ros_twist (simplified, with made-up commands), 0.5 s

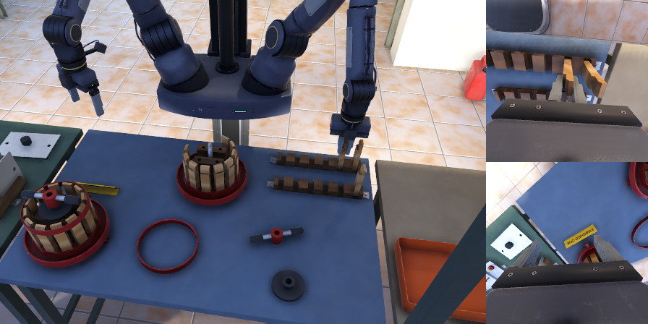R 342 -371 248, 0 0 -100, 56 83 0, 100. L 320 392 89, 0 0 -100, 10 99 0, 15. Base. Camera 1242 119 931, -71 -3 -70, -5 100 0

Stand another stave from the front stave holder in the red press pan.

right_twist: {linear: {x: 0.000, y: 0.001, z: 0.000}, angular: {x: 0.00, y: 0.00, z: 0.00}}
right_gripper: {position: 0.100}
left_twist: {linear: {x: 0.002, y: -0.012, z: 0.072}, angular: {x: 0.00, y: 0.00, z: 0.00}}
left_gripper: {position: 0.000}
cmd_vel: {linear: {x: 0.000, y: 0.000}, angular: {z: 0.000}}
